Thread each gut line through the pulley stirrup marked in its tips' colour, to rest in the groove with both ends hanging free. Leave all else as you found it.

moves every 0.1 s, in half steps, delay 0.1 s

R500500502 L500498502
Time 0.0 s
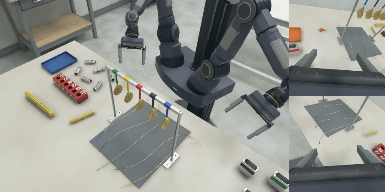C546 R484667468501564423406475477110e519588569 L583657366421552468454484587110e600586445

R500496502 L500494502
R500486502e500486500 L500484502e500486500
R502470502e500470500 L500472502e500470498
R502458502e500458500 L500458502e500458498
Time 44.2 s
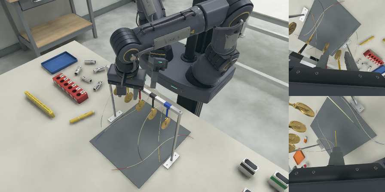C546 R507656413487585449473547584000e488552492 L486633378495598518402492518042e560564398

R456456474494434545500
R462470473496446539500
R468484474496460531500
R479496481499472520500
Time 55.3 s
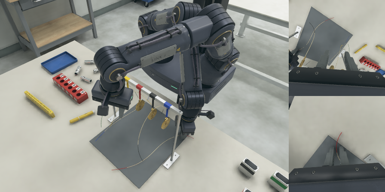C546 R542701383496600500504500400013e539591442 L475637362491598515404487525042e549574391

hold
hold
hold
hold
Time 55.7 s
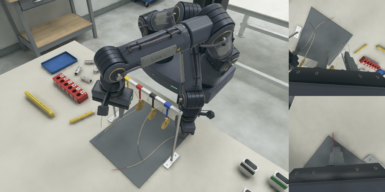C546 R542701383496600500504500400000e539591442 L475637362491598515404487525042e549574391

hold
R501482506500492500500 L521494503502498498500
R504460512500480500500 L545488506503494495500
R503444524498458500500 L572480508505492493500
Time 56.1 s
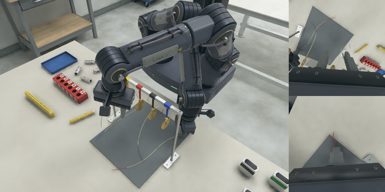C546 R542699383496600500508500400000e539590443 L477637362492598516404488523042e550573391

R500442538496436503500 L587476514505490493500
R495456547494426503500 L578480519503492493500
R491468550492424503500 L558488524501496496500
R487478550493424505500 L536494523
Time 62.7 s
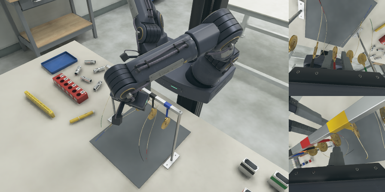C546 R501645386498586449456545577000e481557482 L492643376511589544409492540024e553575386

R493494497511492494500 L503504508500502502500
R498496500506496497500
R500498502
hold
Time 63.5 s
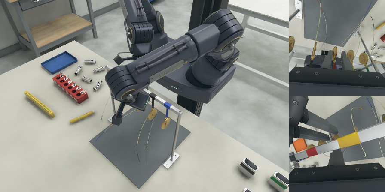C546 R500644385505590456453541578000e475561480 L492645377511589545410491542024e554575386

hold
hold
hold
hold
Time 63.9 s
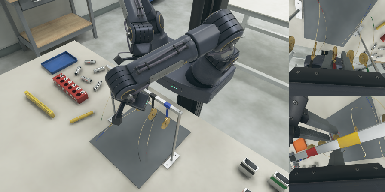C546 R500644385505590456453541578000e475561480 L492645377511589545409491541024e554575386

hold
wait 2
L503500504500500500476
hold
L500498502
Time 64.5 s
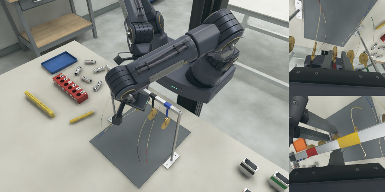C546 R500644385505590456453541578000e475561480 L493645377511589545410491542024e554575386

hold
hold
hold
hold
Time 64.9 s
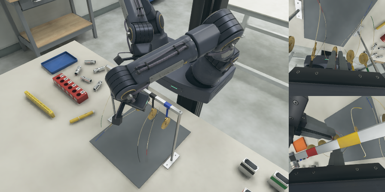C546 R500644385505590456453541578000e475561480 L492645377511589545409491541001e554575386

hold
R500498502500500500520
hold
hold
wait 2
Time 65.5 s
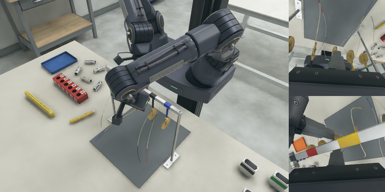C546 R500644385505590456453541578006e475561480 L492645377511589545409491541000e554575386

hold
R503494506 L498500500498500502500
R509484517 L493506491497500505500
R514476530500504498500 L483512482495500505500
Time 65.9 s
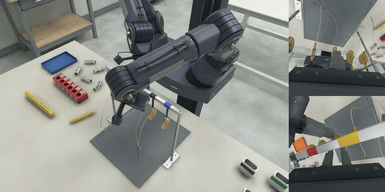C546 R500644386505590456453541578020e475560480 L492645377510589544410490542000e554575386

R521478547503514493500 L469522470493498509500
R521492560506526487500 L458534462490498512500
R517520560510540482500 L457550456488498512500
R512542555513548480500 L455564456486498512500
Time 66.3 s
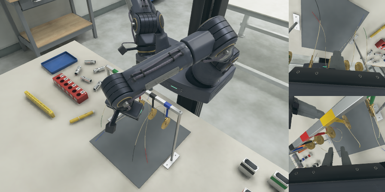C546 R504641396505591458467541585020e478557488 L485651370504592539410487541000e551579384

R509554547513552480500 L460576459485498510500
R507558546511554480500 L467578466487498508500
R507558546512552482500 L474568475489498506500
R505558546512552482500 L479556481491500505500e477528497
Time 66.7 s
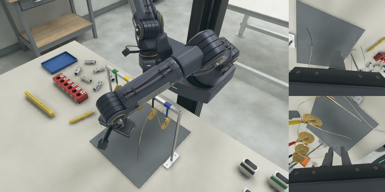C546 R506653405504593464507535593020e481555489 L477667361498595531410485541000e544587381

R504554544512554484500 L484544486493500505500
R504552542512554484500 L488532490494500503540
R504548542512554486500 L493520493494500503540
R504544542512554486500 L495512497496500503540
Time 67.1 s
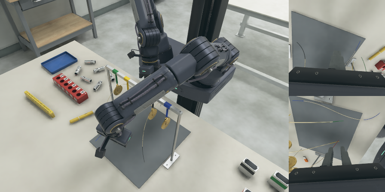C546 R506664414503596472546524585020e485555486 L474675358496596526411485542000e541592380

R504540540510554488500 L498504500498500502540
R502536538510556488500 L500500502500500500530
R502534540510556488500
R500530538511554490500
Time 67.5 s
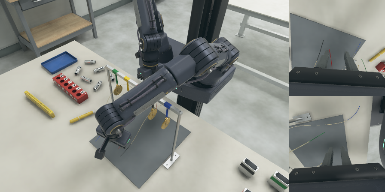C546 R507673422501598479578512561020e490555482 L473677358495597526411484542042e540593380

R500526538509554493500
R499522536509554493500
R500522538509556493500
R499522536509556495500 L495496493496498503500
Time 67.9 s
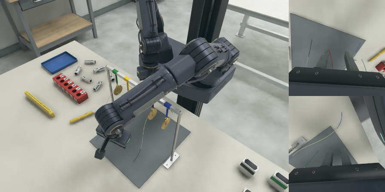C546 R506678430500599486596504526020e495554480 L473677358495597525411484542042e540593380

R499522535510556497500 L484494472491498507500
R499524533510556497500 L480478460489496510500
R496530531510556497500 L497446462489492508500
R496536527508550497500 L519412475491486505500
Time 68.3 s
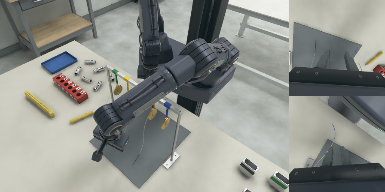C546 R506684437498600493599500485020e500555477 L470674352490598520411483541042e540594380

R494540513504536499500 L540394494494484501500
R494536503502520500500 L550394509499484496500
R496526499500510500500 L552396513501484494500
R498516498498506500500 L548402513501486494500
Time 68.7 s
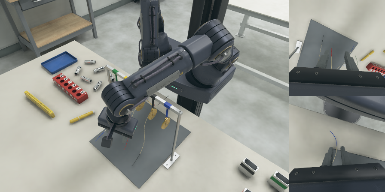C546 R504692439498600497593500463020e504559468 L479652350488598515406484531042e549581384

L540420512501488494500
L528446510501492496500
L513474504
hold
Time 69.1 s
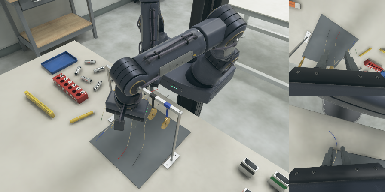C546 R504693439498600496592500461020e504560466 L486638352490598515404487524042e555573388

hold
hold
hold
hold
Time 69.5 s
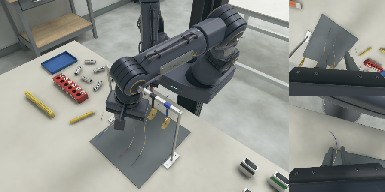C546 R504693438498600496592500461020e504560466 L486638352490598515404487524042e556573388

hold
hold
hold
hold
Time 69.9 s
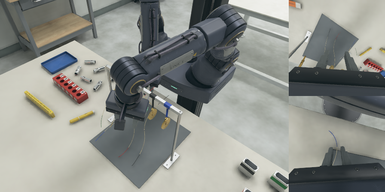C546 R504693438498600496592500461020e504560466 L486638352490598515404487524042e556573388

hold
hold
R500510502500498500494
R500520502
R500526502500496498500
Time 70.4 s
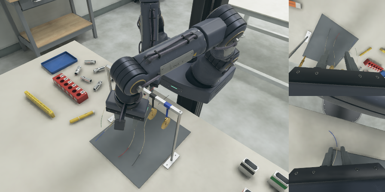C546 R504694439498600496592500461020e504561465 L486638352490598515404487524042e556573388

R500524502
R500520502500498500500
R500512502 L501498504
R500504502
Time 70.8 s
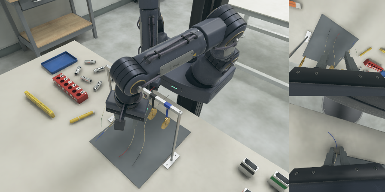C546 R504699439499600496593500463014e504564460 L486638352490598515404487524042e556573388

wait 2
R500500502
hold
R502504502
R503508504
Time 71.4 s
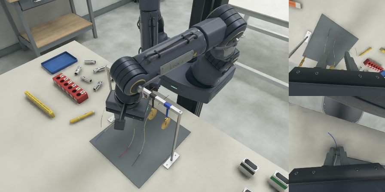C546 R504700438498600496593500463014e504565459 L486638352490598515404487524042e556573388

R501510504
R500510502
R500512502
R500514502
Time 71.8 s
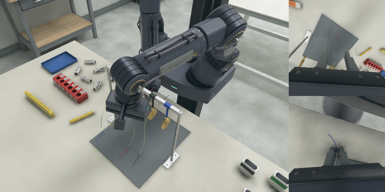C546 R504702439498600496593500463014e505566457 L486638352490598515404487524042e556573388

R500500502
hold
hold
hold
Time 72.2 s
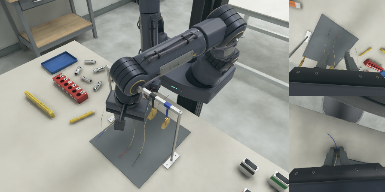C546 R504702439499600496593500463014e505566457 L486638352491598515404487524042e556573388

hold
hold
R500500502500498500486
R500502502
hold
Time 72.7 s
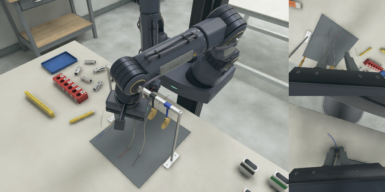C546 R504702439499600496593500464014e505566457 L486638352490598515404487524042e556573388

hold
hold
hold
hold
hold
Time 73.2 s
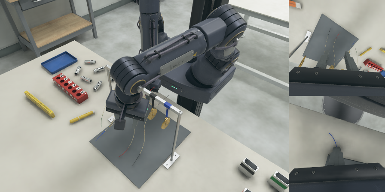C546 R504702439499600496593500464000e504566457 L486638352490598515404487524042e556573388

R503480504498492500500 L522494497500498498500
R505456505498482500500 L545492487502498498500
R514434498495460505500 L572486479501496496500
R518424487489440508500 L591484473503494495500
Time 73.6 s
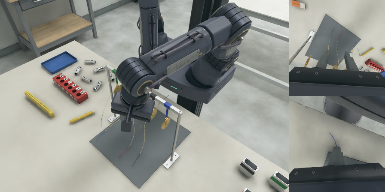C546 R505696439499600495596500473000e504563461 L492637350491598516403488523042e558572388

R519428477486430512500 L603482471503494493500
R516440471484428514500 L600484475503494493500
R517446465484428516500 L583488490503494493500
R519450465485428520500 L562492507
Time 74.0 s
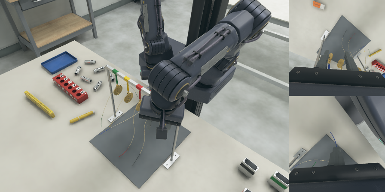C546 R509682434495598483597508523000e504555477 L512634344495598518402491518042e570568389

R522450458483428523500 L539496519
R525450452483430525500 L523498519
R528450441486430528500
R533450433486430530500 L501498506
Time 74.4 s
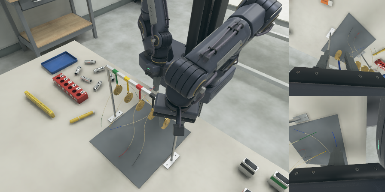C546 R514671424492595469571528565000e505552485 L520633347495598518402492517042e576564392

R537450424487434532500
R541452417487436534500 L501498504
R545452409489438536500
R543454407489442538500
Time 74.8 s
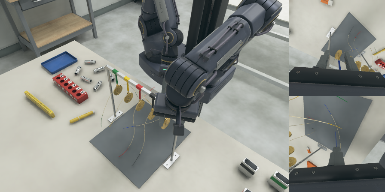C546 R522661407488589455523546586000e507552484 L520633347496598518402492517042e577564392

R541456409489444538500
R541456409490444540500
R535458406492444544500
R525462409492444546500
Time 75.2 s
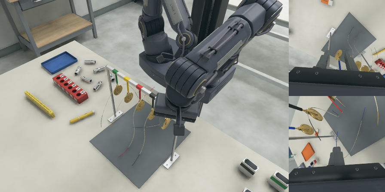C546 R531652387484581444474551582000e511555476 L520633347496598518402492517042e577564392

R506474430494452539500
R492486457496462529500
R485494478497474521500
R488498490498484512500
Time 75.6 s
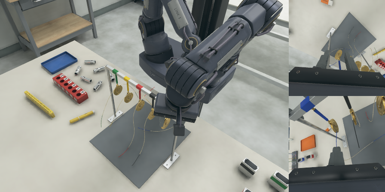C546 R532648374483575436437542566000e512559469 L520633347496598518402492517042e577564392

R493500497499492506500
hold
L500498502
hold
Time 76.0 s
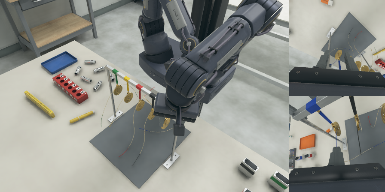C546 R531648372484574435432539562000e511559468 L520633347496598518402492517042e577564392

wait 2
R504494499
R506490497
R504492497
hold
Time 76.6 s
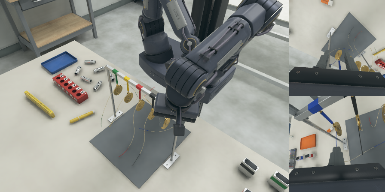C546 R531647372484574435432540562000e511559468 L520633347496598518402492517042e577564392

hold
hold
R498500500 L497502508504502497482
R495500497 L494508513509504495500
R491500491 L488516518515508494500
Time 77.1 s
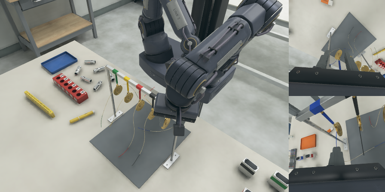C546 R531647371484574435432540562000e511559467 L520633347496598519402493518042e576564392

R488498490 L485520522521510491500
R486496488 L483522525523512491500
R484496488502498500500 L484522527521512491500
R482494490506494499500 L488522526521510493500
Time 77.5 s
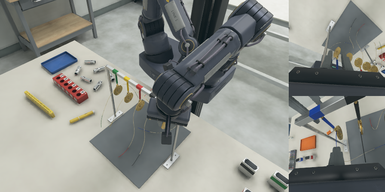C546 R529647369484574435432540562000e510560466 L517637351504594533403496524024e570570386

R483492494512490496500 L490524528519510493500
R483492496515486494500 L495522523512510498500
R485492496517484493500 L501516518506508501500
R488494498514486496500 L504508514502506502500
